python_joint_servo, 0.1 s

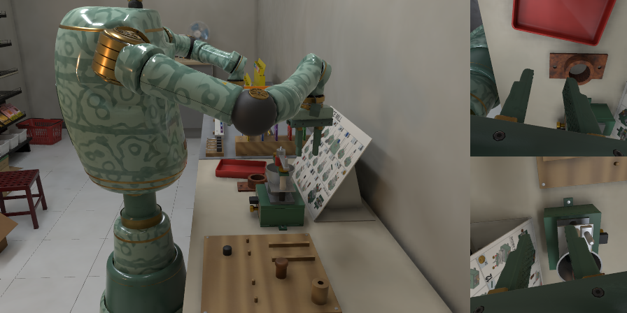R joints 72 27 -69 91 116 -125 6, 480 -124 1075, 0 0 -100, -99 -14 0, 36. L joints 62 76 -76 134 106 -95 -16, 307 295 1041, 0 -8 -100, 98 -21 2, 34. Torso joints 453. Base. Camera 242 -1132 1431, 4 94 -34, 100 -4 0
right.servo_j([1.253, 0.464, -1.212, 1.595, 2.020, -2.189, 0.101])
right.gripper.move(0.036)
left.servo_j([1.084, 1.328, -1.320, 2.331, 1.842, -1.666, -0.281])
left.gripper.move(0.034)
torso.move(0.453)
base.move(0.000, 0.000, 0.000)

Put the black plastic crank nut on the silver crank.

right.servo_j([1.191, 0.499, -1.127, 1.605, 2.003, -2.249, -0.246])
left.servo_j([1.069, 1.230, -1.309, 2.357, 1.817, -1.574, -0.146])
